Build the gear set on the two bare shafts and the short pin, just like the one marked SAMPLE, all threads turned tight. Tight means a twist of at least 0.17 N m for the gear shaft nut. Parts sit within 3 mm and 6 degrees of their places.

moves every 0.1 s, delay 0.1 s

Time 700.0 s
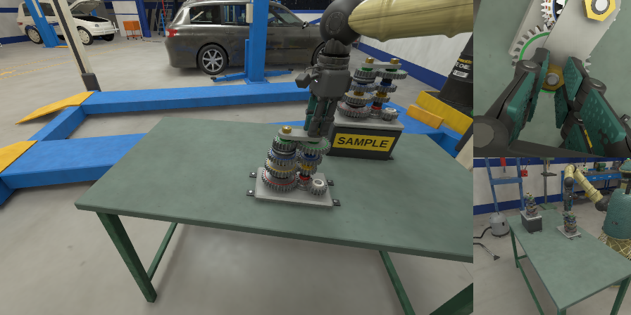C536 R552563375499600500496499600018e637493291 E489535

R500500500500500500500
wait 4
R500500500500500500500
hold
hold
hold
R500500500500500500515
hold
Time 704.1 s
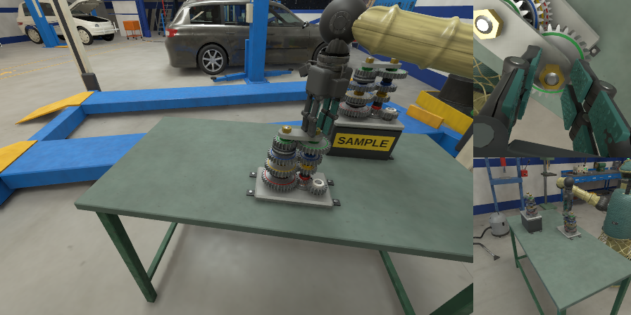C536 R552563375500600500593500536034e651532313 E489535

hold
hold
hold
R500500500500500500477
hold
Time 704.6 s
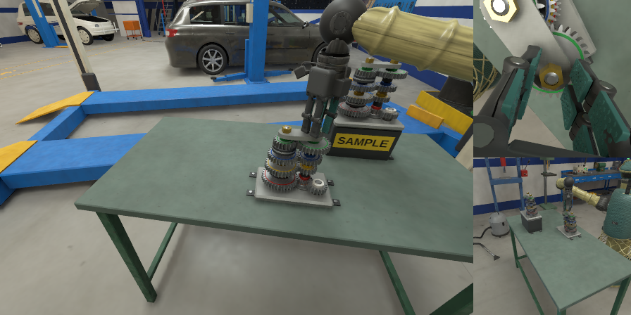C536 R553563375500600500585500553034e652534314 E489535

R499499500
hold
R500499500500502500500
R500499500500519500500
R500499500500539500500
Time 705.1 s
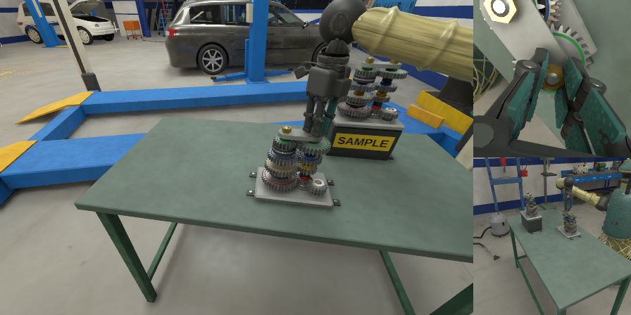C536 R552564375500600500587500549019e652534314 E489535

R500499500500549500500e499493496
R500499500500551499500
R500499500500551499500
R500499500500551499500e499492496
R500499500500551499500
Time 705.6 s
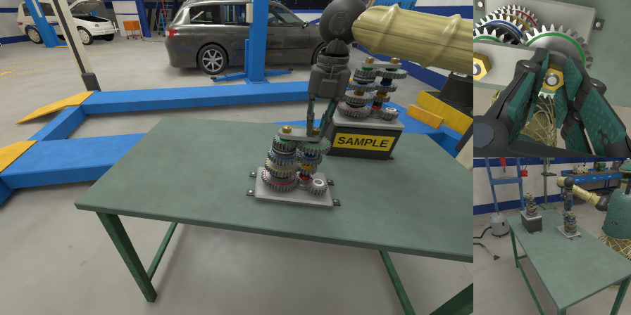C536 R552563375500600500592500461019e651529311 E489535

R500499500500551499500
R500499500500550499500
R500499500499550500500e498491496
R500499500499551500500
R500499500499551499500
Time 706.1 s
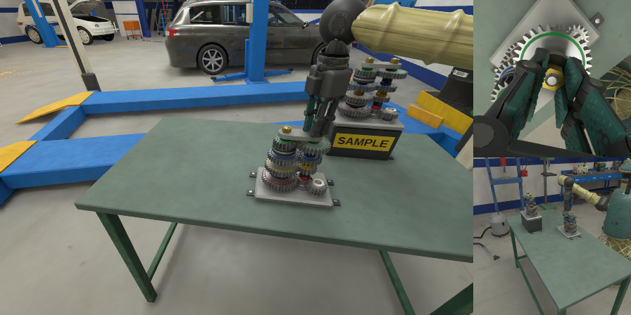C536 R552564375500600500522500402019e650525309 E489535

R500499500500551499500e497489495
R500499500500550499500
R500499500499550500500
R500499500499551500500e496487493
R500499500500551499500
